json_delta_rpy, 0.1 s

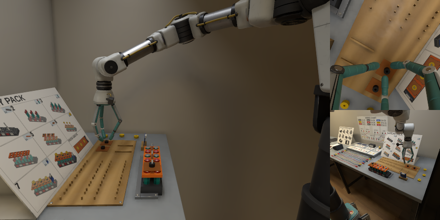R 595 -434 68, 0 0 -100, 100 1 0, 26, tips 0 -20 199, 17 10 200, -17 10 200. Base. Camera 405 304 351, -8 -98 -21, -100 7 5

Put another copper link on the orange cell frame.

{"arm": {"position": {"x": 1.0, "y": -1.0, "z": -7.2}}}
